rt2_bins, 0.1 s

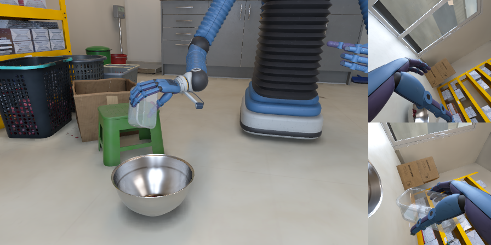R 814 -563 291, 28 -70 -65, 76 -25 60, 89, tips 15 -12 144, 23 96 142, 6 90 142, -11 92 138. L 865 2 516, 3 -99 17, -100 -1 10, 116, tips 15 27 139, 23 -111 142, 6 -111 142, -11 -111 137. Camera 1627 -239 551, -92 -20 -34, -22 98 1

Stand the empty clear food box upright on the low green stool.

0 120 122 130 138 119 121 92 128 128 128 128 128 128 128 129 128 128 128 128 128 128 128 128 128 128 0 128 128 128 128 128 128 128 128 128 128 128 128
